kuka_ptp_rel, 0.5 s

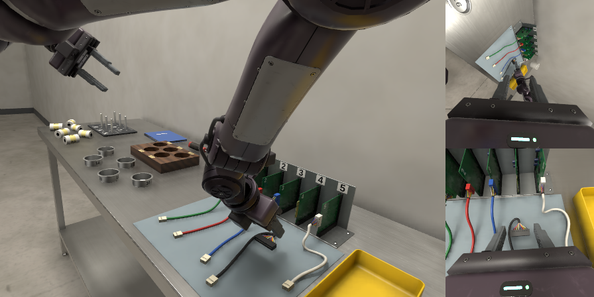R joints 36 101 -80 121 -12 -43 -56, 401 -499 53, 55 -39 -74, -57 -82 1, 57. L joints 73 31 -53 106 -67 5 -3, 473 -85 333, 9 -81 -58, 23 -55 80, 40. Torso joints 781. Camera -124 -493 378, 94 18 -29, 21 -98 6

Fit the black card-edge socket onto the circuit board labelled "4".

R: PTP_REL {A1 -0.94, A2 -2.56, A3 -0.50, A4 -2.74, A5 2.00, A6 0.01, A7 -1.33}
